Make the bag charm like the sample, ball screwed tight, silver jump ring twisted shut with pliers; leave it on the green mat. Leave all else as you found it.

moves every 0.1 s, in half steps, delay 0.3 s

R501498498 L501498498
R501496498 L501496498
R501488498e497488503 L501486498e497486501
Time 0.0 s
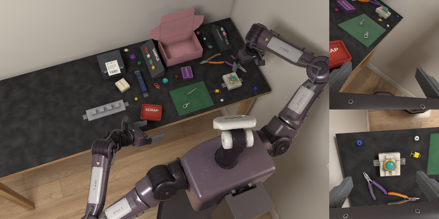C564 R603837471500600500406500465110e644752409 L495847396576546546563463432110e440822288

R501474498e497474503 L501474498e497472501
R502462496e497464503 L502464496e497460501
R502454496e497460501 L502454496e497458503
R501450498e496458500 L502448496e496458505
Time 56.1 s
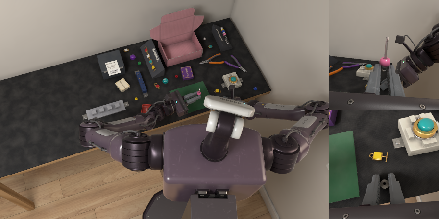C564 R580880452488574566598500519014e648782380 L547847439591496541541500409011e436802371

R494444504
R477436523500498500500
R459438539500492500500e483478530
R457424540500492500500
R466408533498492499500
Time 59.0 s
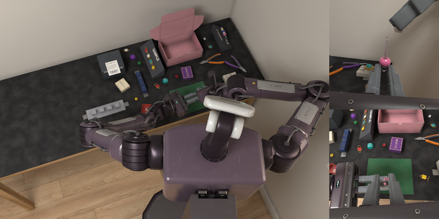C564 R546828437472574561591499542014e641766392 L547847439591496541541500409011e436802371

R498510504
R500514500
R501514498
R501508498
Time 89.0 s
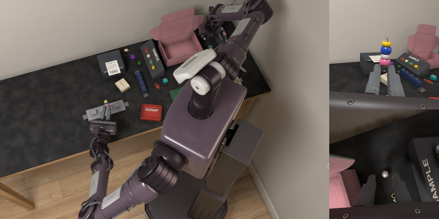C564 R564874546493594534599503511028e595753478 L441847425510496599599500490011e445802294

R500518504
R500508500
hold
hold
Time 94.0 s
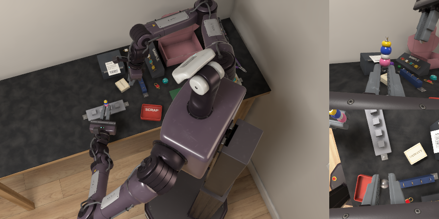C564 R465835446477597490477505597015e548765488 L441847425510496599599500490011e445802294

R445482446499472506500
R453484453499476506500
R464488463498482506500
R475490472498486504500
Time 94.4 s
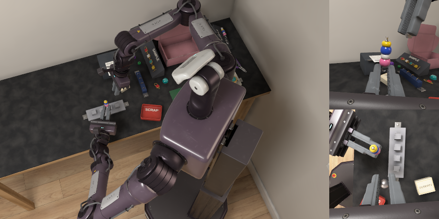C564 R450831432475595482454504588015e531760485 L441847424510496599599500490011e445802294

R487494486
hold
hold
R504498500
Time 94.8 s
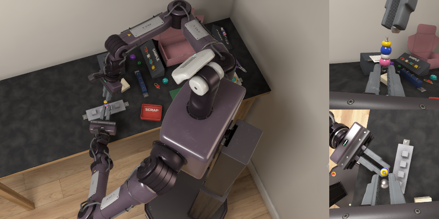C564 R442829424475594478442503582015e520759480 L441847424510496599599500490011e445802294

hold
hold
R504500500
hold
hold
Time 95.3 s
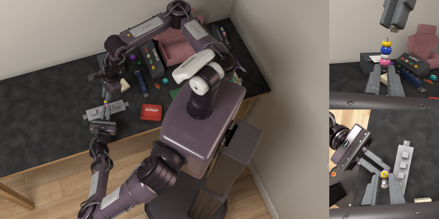C564 R442829424475594478442503582015e521759480 L441847424510496599599500490011e445802294

hold
R497500497
R491502492
R489502491
R491502492
R494506493
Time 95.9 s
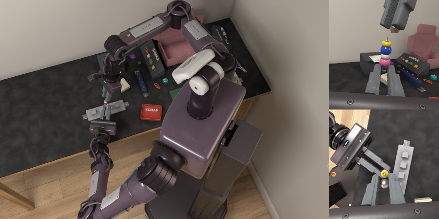C564 R442829424475594478442503582015e520759480 L441847425510496599599500490011e445802294

R500510496
R502508501499512502500
R501504503500524500500
R502500501500528500500
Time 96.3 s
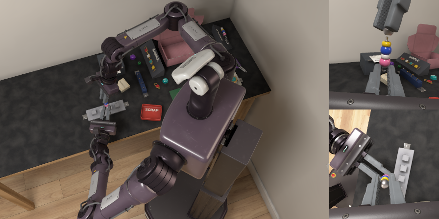C564 R439830422475594478442503582015e518760479 L441847424510496599599500490011e445802294

R500500500500528500500
R502502501500528500500
R502502501499528502500
R502502501499528502500
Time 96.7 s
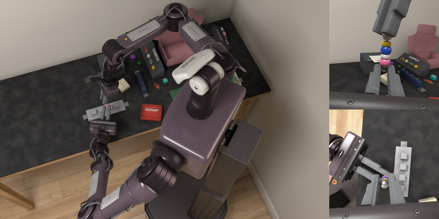C564 R439832423472594482455503589015e518761478 L441847424510496599599500490011e445802294

R502502501500528500500
R502502501500530500500
R502502501500532500500e486490492
R504502502500534500500e485476494
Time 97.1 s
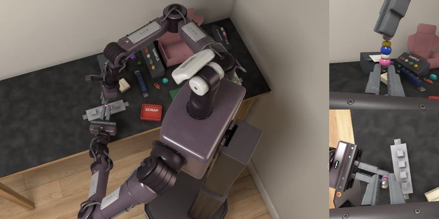C564 R439832423468594488475503597015e517762478 L441847424510496599599500490011e445802294

R504500502500534500500e483472493
R504502502498532499500e482472490
R502502501498534499500e478470486
R504502502500534500500e477474483
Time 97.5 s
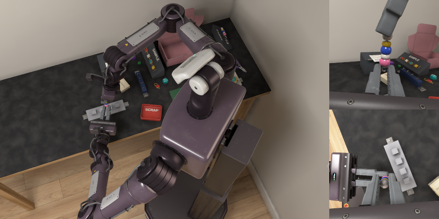C564 R439832424466594497500503600015e515760477 L441847424510496599599500490011e445802294

R504502502500530500500e477478483
R504502500500520500500
hold
hold
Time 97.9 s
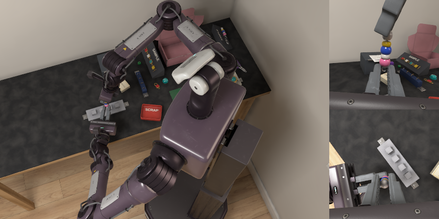C564 R439832424466594505525504597015e511753474 L441847424510496599599500490011e445802294

hold
R503502499498498499512
R503502499
hold
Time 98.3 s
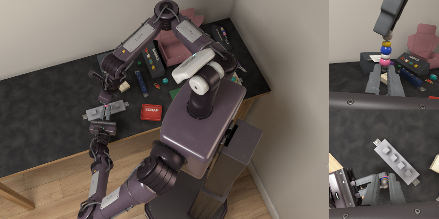C564 R439832424467594508534504594015e509752473 L441847424510496599599500490011e445802294

hold
hold
hold
R504500500502492505500 L498500499500500511500
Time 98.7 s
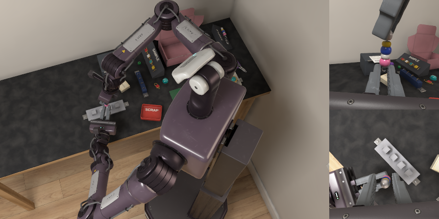C564 R439832424467594508533504594027e509752473 L441847425510496599599500490011e445802294

R507500499506482511500 L492498499502500520500
R508500497508476512500 L489498500502500525500
R507500499508476512500 L490498502502500525500
R507502499505478513500 L490496502502500525500
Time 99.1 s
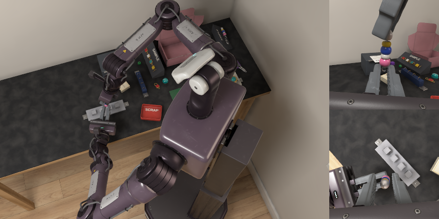C564 R439833424463593507527503596027e511752474 L440847424510496599599508490011e444801295

R507502499504480511500 L491496500500500524500
L489496500500500524500
L489494500503500523500
L491494500503500523500
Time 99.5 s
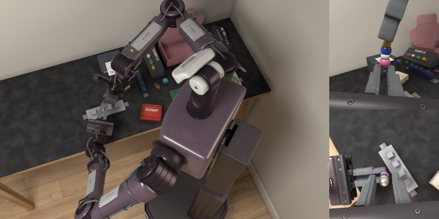C564 R440833424455589505511501599027e515753477 L437846425511497599596524490011e443800296

L491494500501500522500
L496494500501500513500
L500498500500500504500
hold
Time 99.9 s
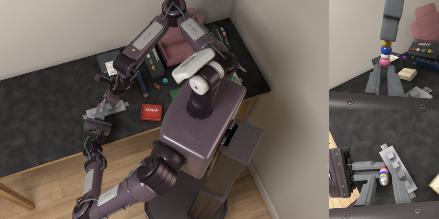C564 R440833424454588504509500600027e516753478 L434845425512497599590543490011e441798297

hold
R503498499
L503498499
L504498500
L506498501
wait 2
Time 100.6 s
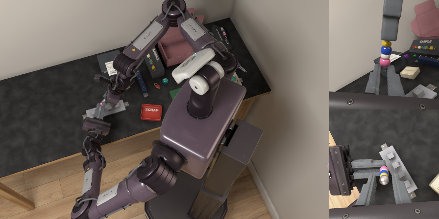C564 R440833424454588504509500600027e516753478 L434845425512498599589545490011e441798297

hold
R503498499520460498500e495480496
R503498499542420499500
R503498499549408497500
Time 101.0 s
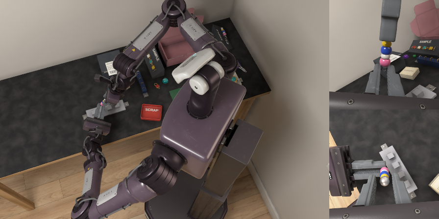C564 R440833424454588504509500600027e516753478 L435845425512498599589545491011e441798297

R503498499548408495500
R502498501548410495500
R502498501547410497500e495466491
R503500499547408497500
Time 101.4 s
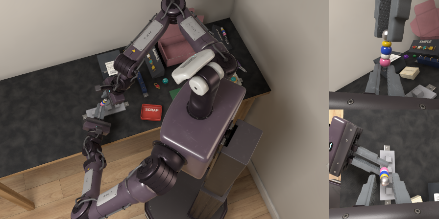C564 R440833423453588504454472584027e516748477 L435845425512498599589545491011e441798296

R504498500549408497500
R504498500547408497500
R503498499545414496500
R502498501529448497500
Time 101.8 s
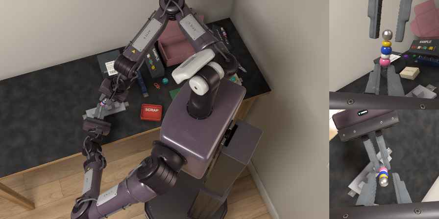C564 R440833424453588504414453521027e514741475 L435845425512498599589545491011e441798297

hold
R503500499500498500500
hold
hold
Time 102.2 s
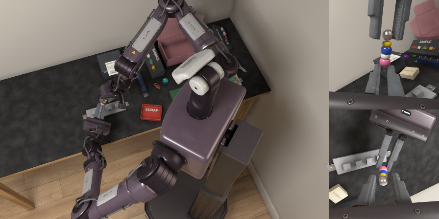C564 R440833424453588504417457465027e513735472 L435845425512498599589545491011e441798297

R504500502
hold
R504498502
hold
